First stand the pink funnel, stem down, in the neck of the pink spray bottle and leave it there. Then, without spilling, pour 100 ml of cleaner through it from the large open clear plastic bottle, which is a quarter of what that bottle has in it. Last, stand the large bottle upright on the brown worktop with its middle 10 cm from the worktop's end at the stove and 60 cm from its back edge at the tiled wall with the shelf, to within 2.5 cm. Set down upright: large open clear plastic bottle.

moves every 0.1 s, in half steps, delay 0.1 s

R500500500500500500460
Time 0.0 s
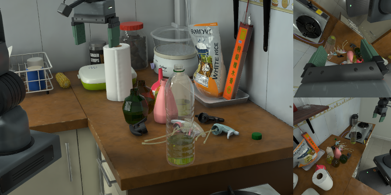C519 R462567552501600500411501546094e382527579

R514504508501506496460
R535510519503516491460
R561516535505528486500
R584522551508538480500
R597526566515546475466
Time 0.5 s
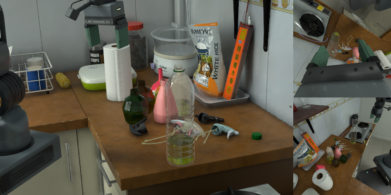C519 R474570559511599502422507562075e387527577

R603528580522554474500
R600528590526556475500
R597526598530556476500
R590524606535556480500
R585522612540556483500
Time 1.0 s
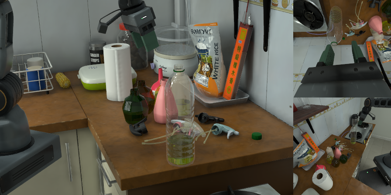C519 R500577583535593514464499593050e398528577

R576522618545556487500
R568520618548554490500
R559520618549552491500
R551520618551550495500
R543518622555550499500
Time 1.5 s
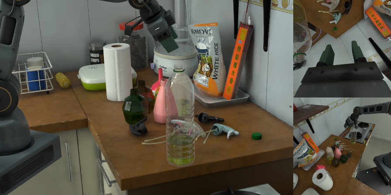C519 R517583614552580530510459591050e409530583

R537518622557548501500
R530520621557544504500
R523520619558542508500
R517520620558542511500
R511520617560540512500
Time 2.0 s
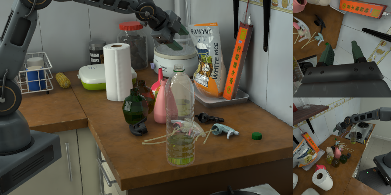C519 R525588646564564543545424547050e418535592

R504522616561538513500
R497524615561536516500
R491526615563534518500
R487528614562534519500
R483530607560532520500
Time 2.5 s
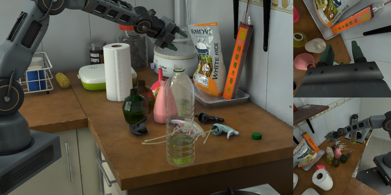C519 R524596676571547552563424484050e423542605

R478532603559528519500
R473534603560526520500
R467540606562524522500
R463548607563524523500
R460558605560522523500
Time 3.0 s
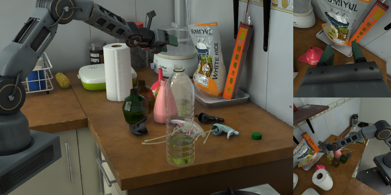C519 R516606704577532556564462434050e426553621

R460568599556518522500
R465574588549514518500
R473572570536508511500
R485560549519504506500
R495542528509500503500
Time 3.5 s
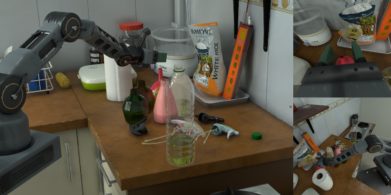C519 R508624725579522557559499419050e426572636

R499520513
hold
hold
hold
R503516500500500500490
R506534500
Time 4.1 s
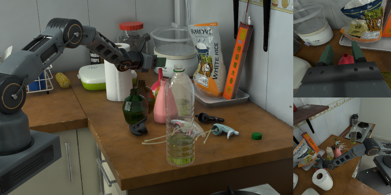C519 R508627726579521558559500419050e427575637

R510550501
R510554501
R508550500
R506540500499500499500
R503522500
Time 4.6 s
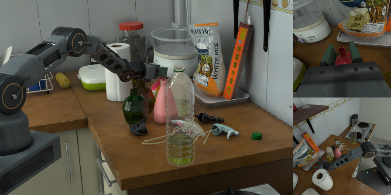C519 R510640727579521558559500419040e429585640

hold
hold
R499502501500502503492
R497506503500502503460
hold
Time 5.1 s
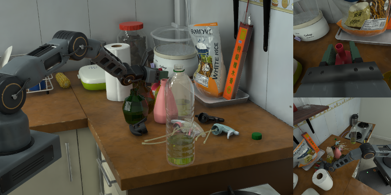C519 R510642727579521557559500419040e429586640

R500502500
hold
hold
hold
hold
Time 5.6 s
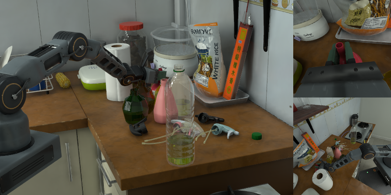C519 R510642727579521557558500419018e429586640

hold
R500478500
R500452500
R499420499499498499500
R498402496497498497500
R498386485491496489500
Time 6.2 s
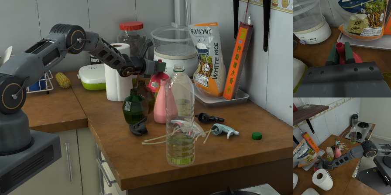C519 R510627726579521558559499419018e427576637

R493382472481490479500
R488394454468486467500
R487410441459484459500
R486434435454482455500
R486450435454482452500
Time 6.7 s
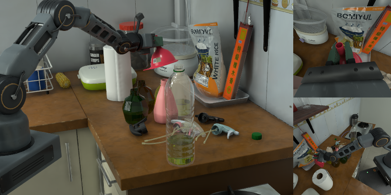C519 R507601714577515562562457434018e422554624

R488462437454484449500
R492468441454484449500
R496474442456486448500
R499480445457486449500
R502488448458486448500
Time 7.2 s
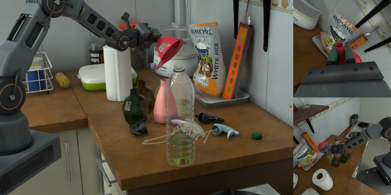C519 R504593698573507569537412469018e419543613

R507490449458488448500
R510496452460490446500
R510498452461490445500
R511500453461492445500
R511498453463494443500
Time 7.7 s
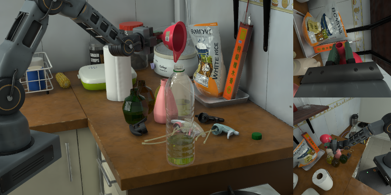C519 R506591685567498574489401507018e421541606

R508498453464494442500
R510498452465496443500
R511500453465498443500
R511500453467498442500
R511502453465500440500
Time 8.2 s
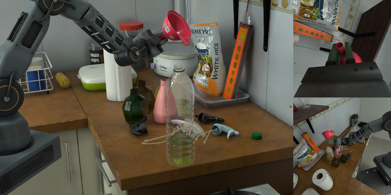C519 R509591672560488579440428535018e424541601

R510506454467500439500
R508522456468502440500
R509544461470504442500
R507570471471506449500
R504588481477506457500
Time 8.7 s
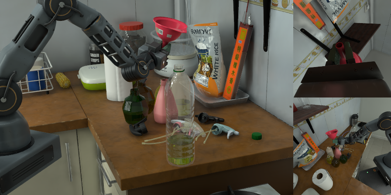C519 R511600661554481582416482551018e433546598

R503580491483504471500
R500560497489504482500
R500532500494502492500
R499510501
hold
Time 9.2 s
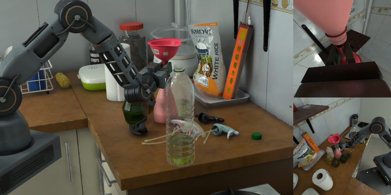C519 R511613660553479582416500554018e440554601

hold
R496506502
R493514502
R496518502
R500516500
R500516500
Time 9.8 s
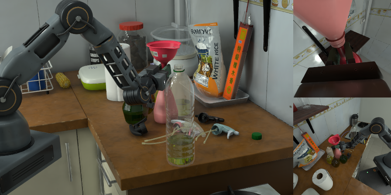C519 R510616660553480582416500554018e441556601

R500516500
R500510500
hold
hold
R500500500500500500518
hold
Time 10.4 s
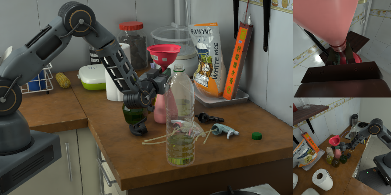C519 R510619660553480582416500554018e443557602

hold
hold
hold
hold
R500502500500500500516
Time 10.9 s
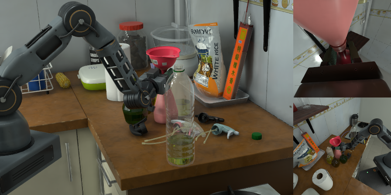C519 R510619660553479582416500554036e443557602

R500506500
R500510500500500500523
R500512500
R500512500500500500519
R500512500
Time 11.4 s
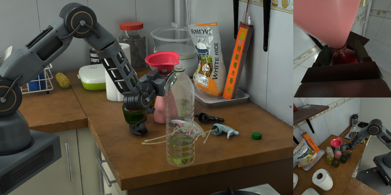C519 R510621660553480582416500554072e444559602

R500512500
R500508500
hold
R500500500
hold
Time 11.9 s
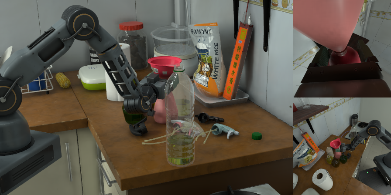C519 R510623660553480582416500554080e445560603

R498500496
R488498481499500501500
R474496460494502503500
R464496433492506506500
R460498411490514507514
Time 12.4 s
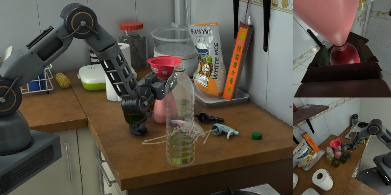C519 R507623654555483582417500555080e442555598

R465500394490530507500
R473502385492546509500
R485506387495558506500
R493508393496564504500
R495510397497566506500
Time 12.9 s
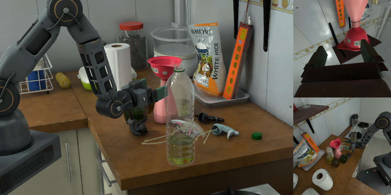C519 R499623625582492557443500582094e435546591

R492510397499566504500
R489510397499566504500
R488510396500566506500
R482510399502564504500
R481508406502558504500
